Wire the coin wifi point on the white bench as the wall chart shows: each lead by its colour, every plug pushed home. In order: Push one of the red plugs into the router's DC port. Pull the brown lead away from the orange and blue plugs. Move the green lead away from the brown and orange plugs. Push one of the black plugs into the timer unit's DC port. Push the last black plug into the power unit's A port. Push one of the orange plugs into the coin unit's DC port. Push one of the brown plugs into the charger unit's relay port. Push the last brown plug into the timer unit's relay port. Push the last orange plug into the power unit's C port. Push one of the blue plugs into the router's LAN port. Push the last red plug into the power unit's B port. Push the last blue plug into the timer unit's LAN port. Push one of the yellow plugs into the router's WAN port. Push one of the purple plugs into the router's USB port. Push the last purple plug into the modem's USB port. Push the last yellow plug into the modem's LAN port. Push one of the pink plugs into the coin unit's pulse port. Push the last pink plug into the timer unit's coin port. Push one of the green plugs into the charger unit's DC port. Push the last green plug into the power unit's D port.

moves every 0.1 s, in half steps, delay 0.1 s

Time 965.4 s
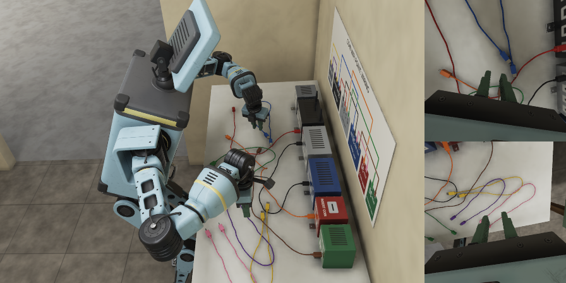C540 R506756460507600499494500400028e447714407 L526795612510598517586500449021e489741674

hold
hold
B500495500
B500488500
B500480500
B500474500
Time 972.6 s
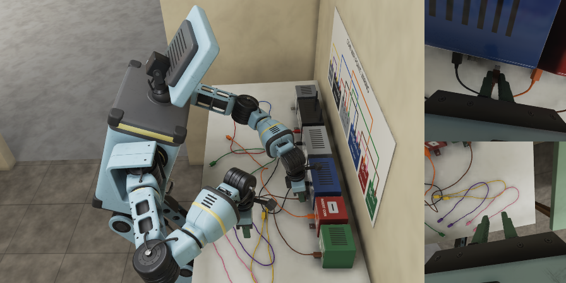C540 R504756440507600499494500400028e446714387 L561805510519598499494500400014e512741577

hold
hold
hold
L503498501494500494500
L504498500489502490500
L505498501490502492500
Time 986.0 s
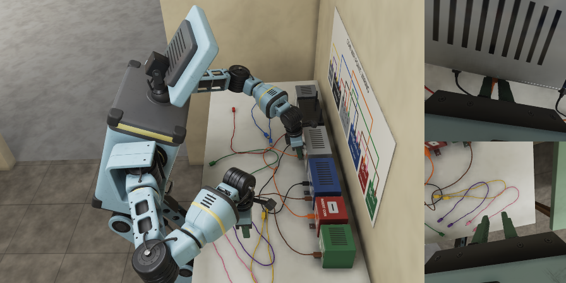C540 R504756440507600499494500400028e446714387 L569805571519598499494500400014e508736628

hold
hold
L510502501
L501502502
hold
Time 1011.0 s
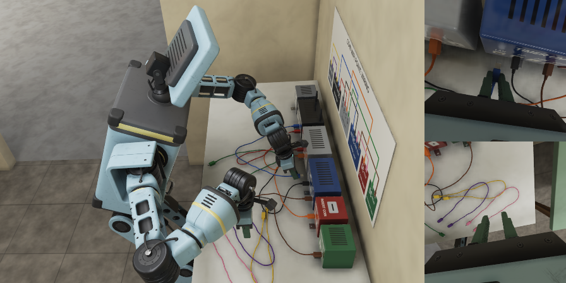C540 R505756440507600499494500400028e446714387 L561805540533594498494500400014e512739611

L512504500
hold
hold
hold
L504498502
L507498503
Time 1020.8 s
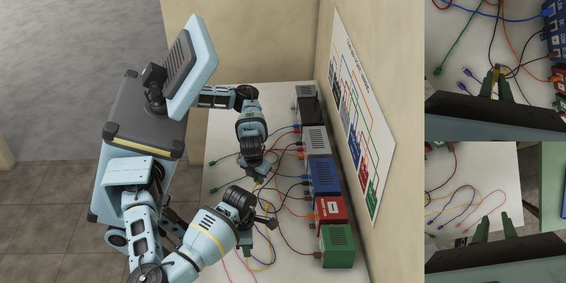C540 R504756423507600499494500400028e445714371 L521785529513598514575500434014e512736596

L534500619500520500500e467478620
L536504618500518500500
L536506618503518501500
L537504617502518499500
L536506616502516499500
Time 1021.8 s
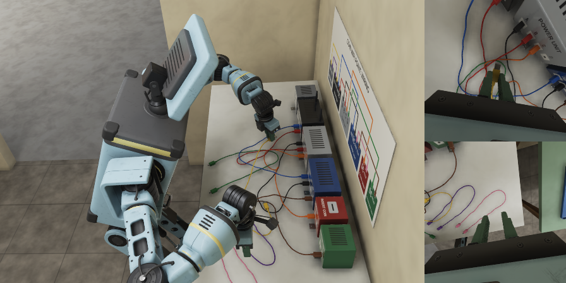C540 R504756423507600499494500400028e445714371 L540788589516598509551500414014e483727644

L539512616502522499500e448488538
L541516615502526499500
L543518612502528499500
L544524609503534501500
L545530603503538501500
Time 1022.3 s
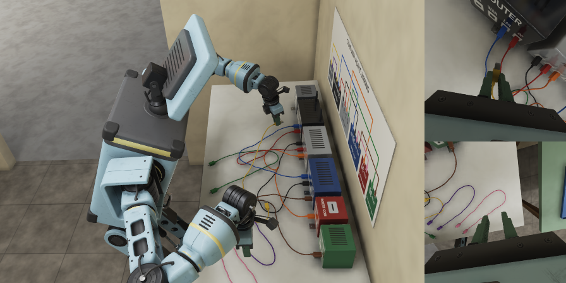C540 R503756423507600499494500400028e445714371 L551793619518598505528500404014e473726651

L544534586500536500500
L541534564500532500500
L540536536502528499500
L540538516502524499500
L536532502502518499500
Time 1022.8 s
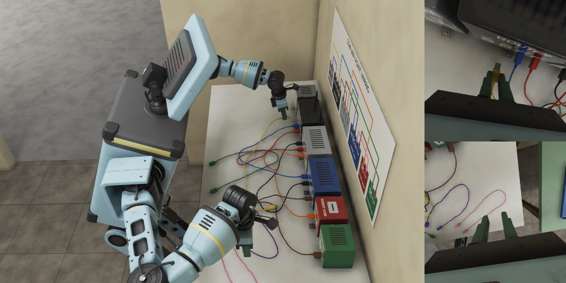C540 R503756423507600499494500400028e445714371 L563803634519598500500500400014e478730647

L530520499502510499500
L520510498
L511504498500502500500
hold
hold
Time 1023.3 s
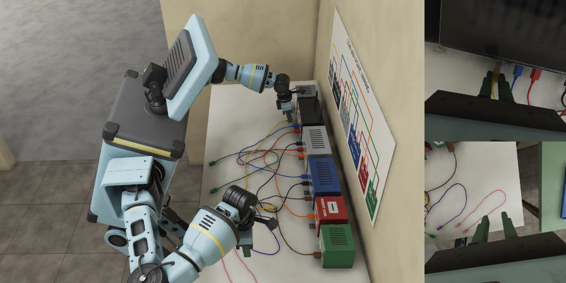C540 R504756423507600499494500400028e445714371 L567805634519598499495500400014e482732643

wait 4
L504500495
L509500492500502500500
L514500492e514496489
L515500498
L521500499
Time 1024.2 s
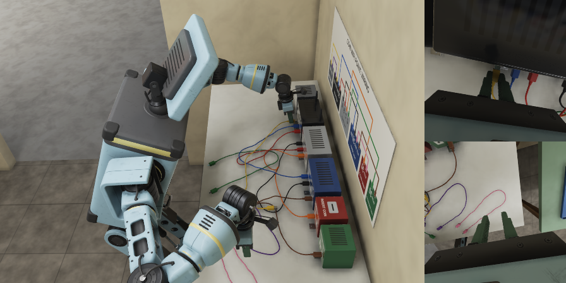C540 R504756423507600499494500400028e445714371 L569805633519598499494500400014e485732641

L522500498
L525500499
L527500498
L523502500
hold
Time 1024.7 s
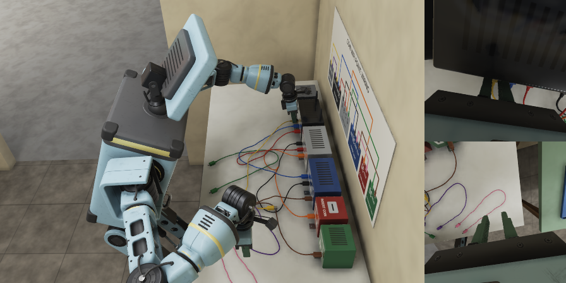C540 R503756423507600499494500400028e445714371 L573805633517599499494500400014e489733637

L504502500
L497502499
L496502500
hold
hold
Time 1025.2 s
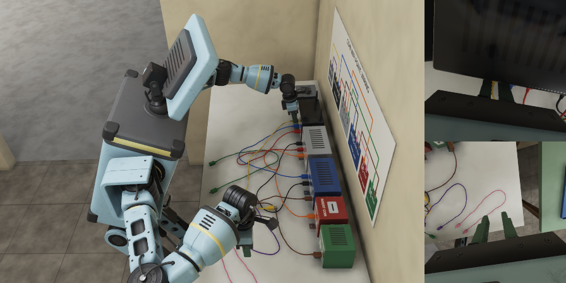C540 R504756423507600499494500400028e445714371 L573805633519598499494500400014e488732639

L497500499500500500514
hold
hold
hold
L498494501
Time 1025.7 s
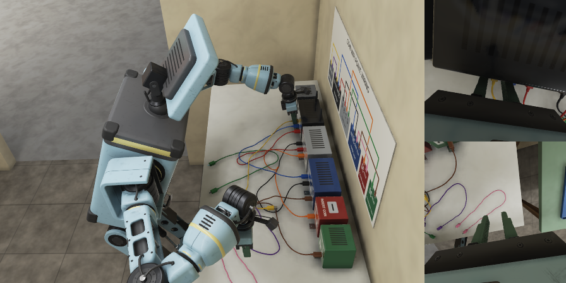C540 R503756423507600499494500400028e445714371 L573805633519598499494500400028e487732639

L491482501
L481466495500506500500
L467450487500514500500
L458452472500530500500
L451468450499552498500
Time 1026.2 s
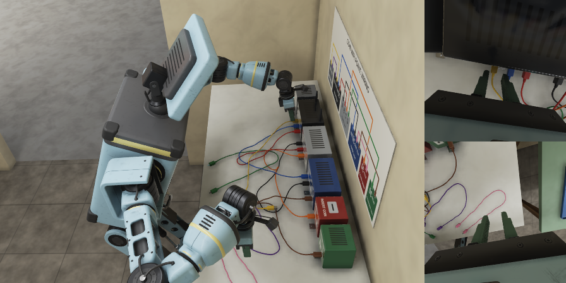C540 R504756423507600499494500400028e445714371 L567797631519598498487501401028e481728646

L450486432499568498500e469486523
L449496426499574498500
L451500425497578499500
L451502425497578499500
L450502423497578499500
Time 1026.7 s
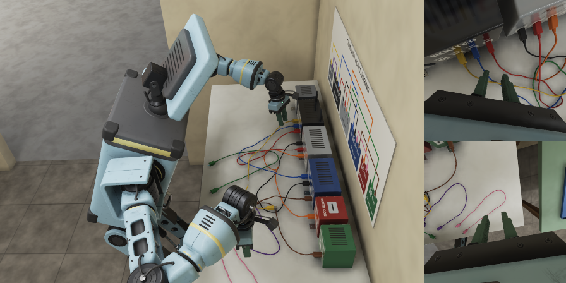C540 R504756423507600499494500400028e445714371 L553794610515598483424500435028e474727650

L448502424497578499500
L449500426497576499500e507498496
L447500427497576499500
L447500427498578501500
L447502427498578501500
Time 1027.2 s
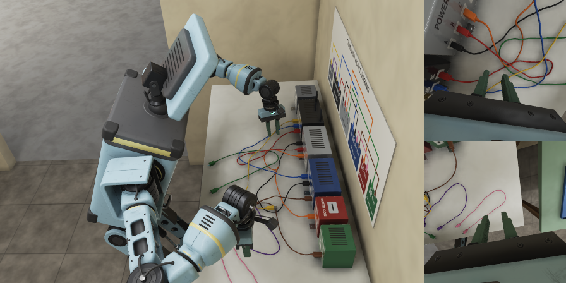C540 R504756423507600499494500400028e445714371 L540794593502597476400500495028e476728648

L447500427497576502500
L445500428497576502500
L446502429497576502500e537504473
L447502431497578502500
L447500431499578503500
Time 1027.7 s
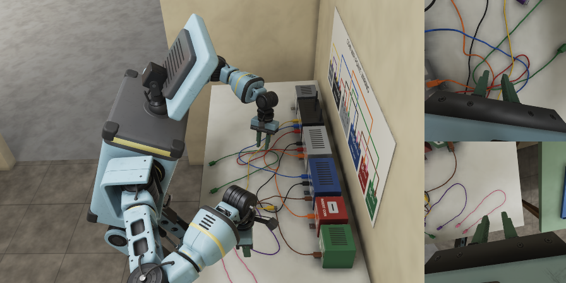C540 R503756423507600499494500400028e445714371 L525794573483596478422500562028e485730642

L447500431499576503500
L448500433499576503500
L448500433499578503500e551508442
L449502435500576504500e552506432
L451502434500576504500e551508425
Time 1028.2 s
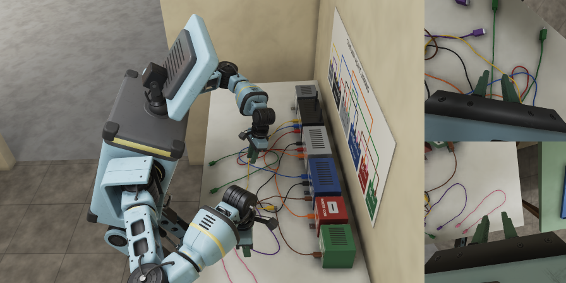C540 R504756423507600499494500400028e445714371 L510794553470595497490500600028e499733627

L452508435499576503500e548510420
L454514439501576502500
L459520443502572503500
L466524450502566503500
L473524463501554502500
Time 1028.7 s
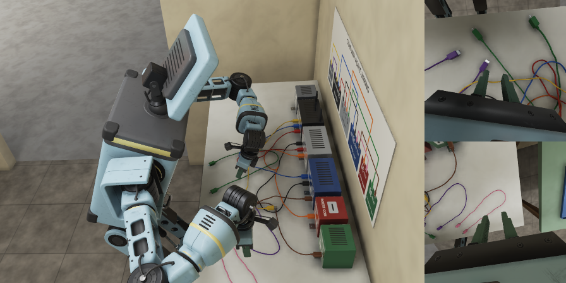C540 R504756423507600499494500400028e445714371 L499798539472594517551500586028e510737604

L482520474500536500500
L489514486500520500500
L496508493500510500500
L498502497
L499500498500502500500
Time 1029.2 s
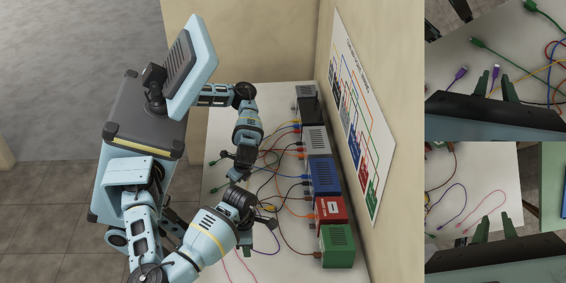C540 R504756423507600499494500400028e445714371 L496802534476594525571500570028e511739597

hold
hold
L501512506
L499524510498502501500
L499536510
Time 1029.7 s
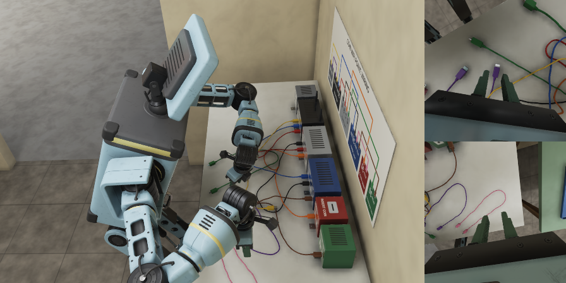C540 R504756423507600499494500400028e445714371 L496803534477594525572500569028e511740598

L500540507500502500500
L499536503
L500524500
L500514500
L500506500
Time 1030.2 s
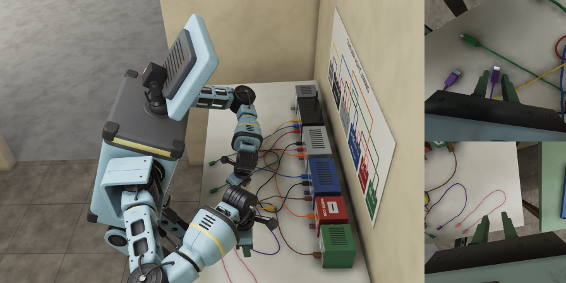C540 R504756423507600499494500400028e445714371 L496812535477594525573500569028e509744598

L500502500
L500500500500500500472
hold
hold
hold
